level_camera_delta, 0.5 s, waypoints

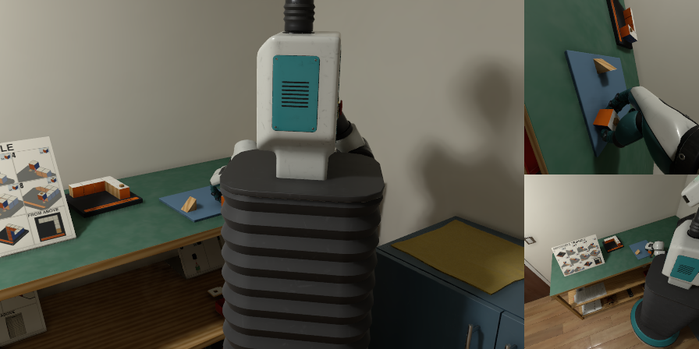R -106 604 1541, 18 88 43, -92 0 39, 33, tips 14 21 125, 24 69 126, 7 69 126, -10 40 66, -21 39 59. Base. Camera 639, 0 32 95, 100 -1 0

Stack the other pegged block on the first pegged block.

R486476505500500501483t502520495i499492498m499490497r500500495l501501495 B500500500
